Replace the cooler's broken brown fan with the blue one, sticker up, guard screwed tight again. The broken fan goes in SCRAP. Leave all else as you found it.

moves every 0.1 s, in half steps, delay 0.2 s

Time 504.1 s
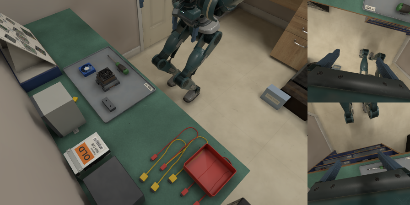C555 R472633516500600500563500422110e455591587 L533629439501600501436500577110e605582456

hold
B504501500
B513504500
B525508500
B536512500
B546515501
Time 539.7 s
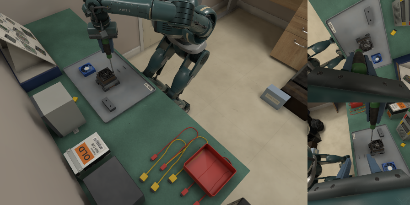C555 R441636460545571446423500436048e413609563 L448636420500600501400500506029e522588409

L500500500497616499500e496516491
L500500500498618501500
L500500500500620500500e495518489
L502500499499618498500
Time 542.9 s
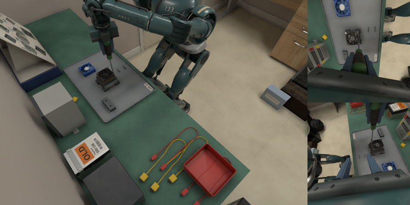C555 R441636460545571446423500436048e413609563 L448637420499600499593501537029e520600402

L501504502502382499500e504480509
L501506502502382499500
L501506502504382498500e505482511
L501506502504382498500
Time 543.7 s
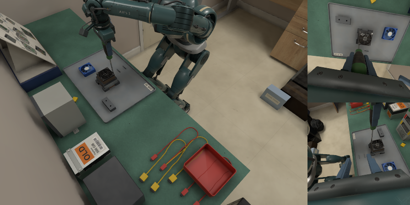C555 R441636460545571446423500436048e413609563 L448638420500600500436500577029e522591407

L499504503504380498500
L499504503502382499500e503478521
L500504500502382499500e502488513
L500504500503390501500
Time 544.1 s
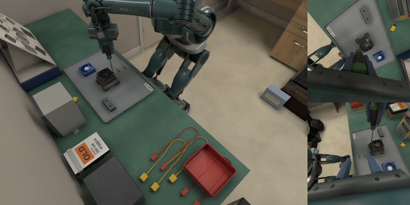C555 R441636460545571446423500436048e413609563 L448638420500600500400500497029e523587410

L500496500503430501500
L499490503502484499500
L499488503500544500500
L500496500498592501500
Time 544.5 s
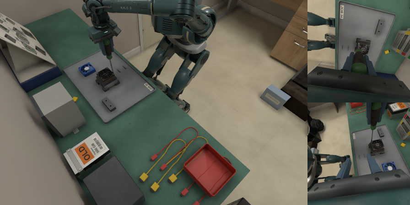C555 R441636460545571446423500436048e413609563 L448638420499600500421500439029e523584413

L501500497497614499500e496522482
L502500499499618498500
L501498502500618500500e495520485
L500500500500616500500e498510492
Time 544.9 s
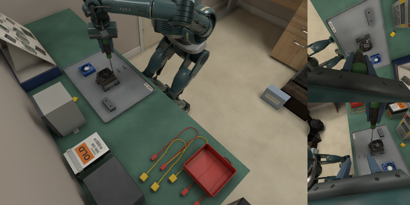C555 R441636460545571446423500436048e413609563 L448636420500600500400500492029e522587410

L500500500498618501500
L500500500498618501500e495516489
L501500497497618499500
L500498500497618499500
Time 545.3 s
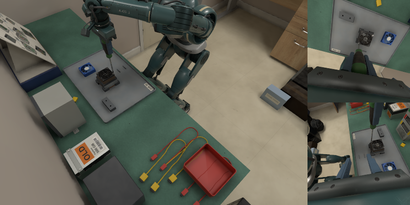C555 R441636460545571446423500436048e413609563 L448636420500600501440500580029e522591407

L500500500500618500500e496518491
L501500497500616500500
L501500497498618501500
L500500500498618501500e495516494
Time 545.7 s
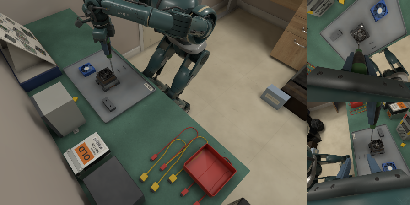C555 R441636460545571446423500436048e413609563 L448636420501600500524500597029e520595405

L498500501497618499500
L498498501500620500500e494512496
L500500500500618500500
L500500500498616501500
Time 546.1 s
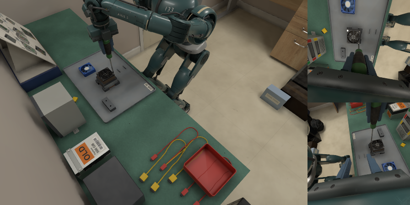C555 R441636460545571446423500436048e413609563 L448636420500600499591500542029e519599403

L498500501498620501500e496514495
L498500501500614500500
L500502500500596500500
L500504500498570501500
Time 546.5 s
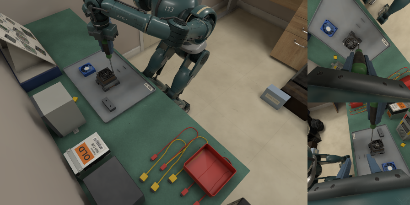C555 R441636460545571446423500436048e413609563 L448636420500600499594500466029e518603402

L500508500498540501500
L500512500500508500500e504500498
L500508500502464499500e504494500
L500504500502432499500e503492501
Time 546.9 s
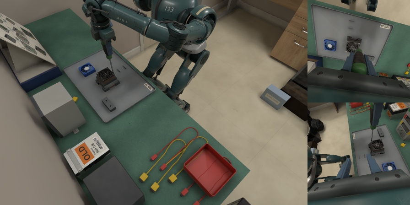C555 R441636460545571446423500436048e413609563 L448637420499600499563500422029e517606401

L500504500500448500500
L500504500500480500500
hold
hold
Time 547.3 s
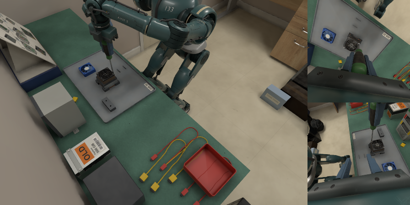C555 R441636460545571446423500436048e413609563 L448637420499600499585500447029e518604401

L500504500502456499500
L500504500502414499500e502490504
L500504500502392499500
L501504502502384499500e504488505
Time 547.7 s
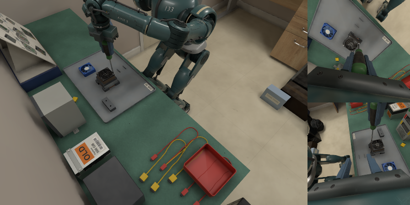C555 R441636460545571446423500436048e413609563 L448637419499600499591501458029e518604401

L501504502502382499500
L501504502501380497500e504482509
L501504502501378497500
L503506501502380499500e508480507
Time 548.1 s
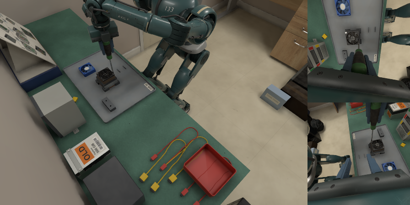C555 R441636460545571446423500436048e413609563 L448637420499600499592501539029e519601402

L503506501502380499500
L501506502504380498500
L501506502504378498500e503480512
L501506502504380498500
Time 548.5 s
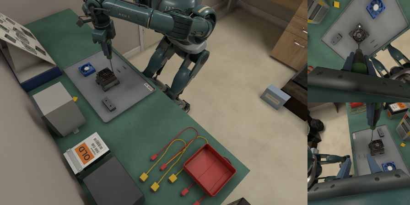C555 R441636460545571446423500436048e413609563 L448637420499600499527501596029e521597404

L501506502504382498500
L499506503504382498500e502480513
L499506503504378498500
L499506503504380498500e503480516
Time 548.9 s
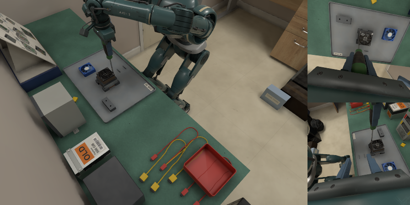C555 R441636460545571446423500436048e413609563 L448637420499600500433500574029e522593406

L499504503504380498500
L499504503504380498500e505478520
L500504500503380501500
L500504500503388501500e502490508
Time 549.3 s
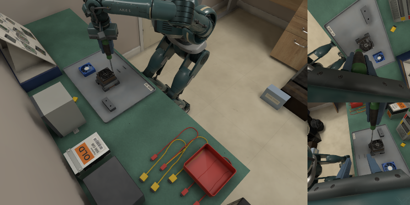C555 R441636460545571446423500436048e413609563 L448637420500600500400500494029e522588410

L500496500502430499500
L498490501502482499500
L501488502500544500500
L503496501498592501500
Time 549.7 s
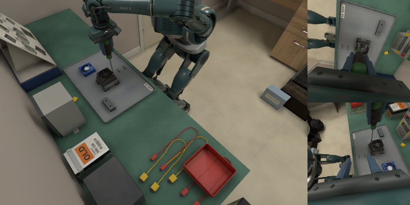C555 R441636460545571446423500436048e413609563 L448637420500600500423500436029e523585412

L502500499500614500500
L500500500499618498500e493522486
L500500500497618499500e495510494
L500500500498618501500
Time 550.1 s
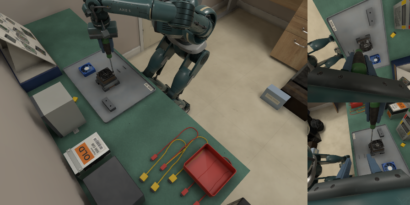C555 R441636460545571446423500436048e413609563 L448636420500600501400500499029e522589409

L502500499500618500500e497516488
L502500499500618500500
L500498500498618501500
L500500500497618499500e494518492
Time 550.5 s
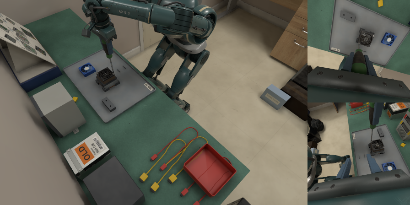C555 R441636460545571446423500436048e413609563 L448636420501600501436500577029e521592406

L499500498497618499500
L500500500500618500500e495516494
L499500498500616500500
L499498498498618501500
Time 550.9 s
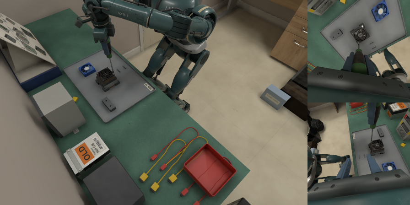C555 R441636460545571446423500436048e413609563 L448636420501600500521500598029e520596404

L500500500498618501500e495514494
L500500500500618500500
L500500500500620500500e496512495
L499500498498620501500
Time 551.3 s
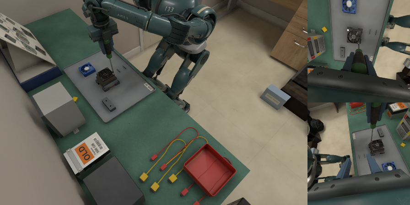C555 R441636460545571446423500436048e413609563 L448636420500600499589500546029e519600403

L498498501498616501500
L498500501498614501500e495510498
L498502501498596501500e500498500
L500504500500572500500
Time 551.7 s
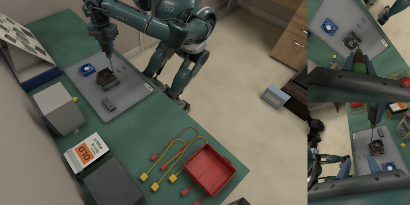C555 R441636460545571446423500436048e413609563 L448636420500600500591500460029e517604402

L500508500500540500500
L500512500500506500500
L500508500500462500500
L500504500502432499500e504490503
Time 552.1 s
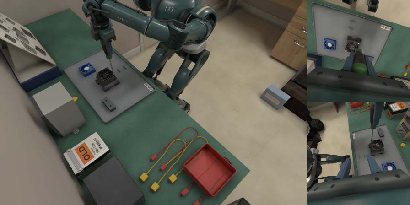C555 R441636460545571446423500436048e413609563 L447637419499600500565500424029e517605401

L500504500502450499500
L501504502500480500500
hold
hold
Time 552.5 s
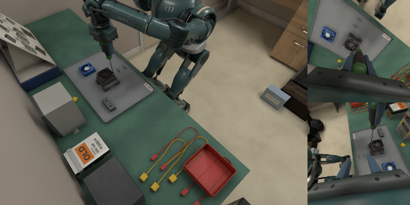C555 R441636460545571446423500436048e413609563 L448637419499600499587500450029e518603401

L500504500502458499500
L500504500502414499500
L502504499502394499500e504486505
L502504499502386499500
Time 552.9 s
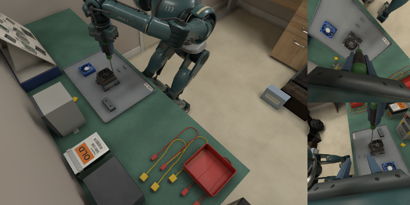C555 R441636460545571446423500436048e413609563 L448637420499600499596501471029e518603401

L502504499502380499500e505484506
L501506502501380497500
L501506502501380497500e504482509
L501506502502380499500
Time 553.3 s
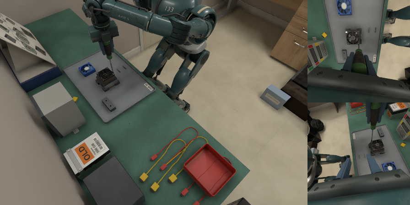C555 R441636460545571446423500436048e413609563 L448637419499600499585501552029e520600402

L503506501504380498500e506482508
L501506502504380498500
L501506502504380498500e503482512
L501506502504382498500
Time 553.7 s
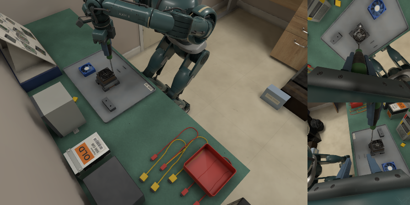C555 R441636460545571446423500436048e413609563 L448637420499600500523501597029e521596404

L499506503504380498500e502480513
L499506503504380498500
L499506503502380499500e503480516
L499506503502380499500
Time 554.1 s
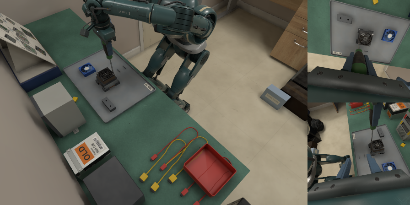C555 R441636460545571446423500436048e413609563 L448637420500600500430500572029e522591407

L499506503504380498500e502478519
L498504501504380500500
L500504500503380501500
L498504501502390499500e501494506
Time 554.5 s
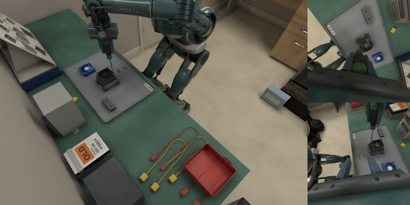C555 R441636460545571446423500436048e413609563 L448637420500600500400500490029e523587410

L498496501502430499500
L500490500502482499500
L501488502500542500500
L501494502500592500500e498516486
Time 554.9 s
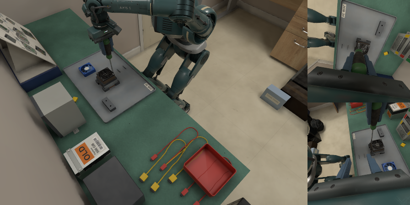C555 R441636460545571446423500436048e413609563 L448637420500600500425500434029e523585412

L502500499500614500500
L502502499498616501500
L500500500498618501500e496518486
L500500500499618498500e496508497
